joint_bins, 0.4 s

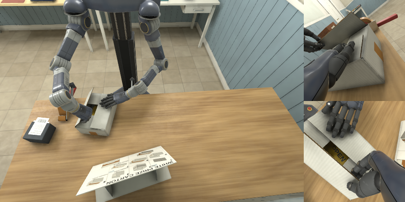R joints 14 68 -53 49 59 -101 -68, 573 -159 959, -4 -46 -89, -9 89 -46, 5, tips 15 32 125, 20 52 125, 4 51 124, -13 49 122, -27 50 109. L joints 56 20 -80 92 67 -59 -60, 425 -4 863, 10 -34 -94, -26 90 -35, 30, tips 56 -104 74, 27 -143 97, 5 -153 103, -17 -145 97, -40 -122 85. Torso joints 632. Base. Camera 958 232 1745, -54 1 -84, -3 100 3

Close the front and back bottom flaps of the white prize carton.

136 118 140 136 137 137 126 56 128 122 128 128 136 129 128 137 129 128 140 128 128 140 128 128 128 128 128 128 128 128 73 128 128 128 128 128 128 128 127 127 128 128 128 128 128 128 128 128 128 128
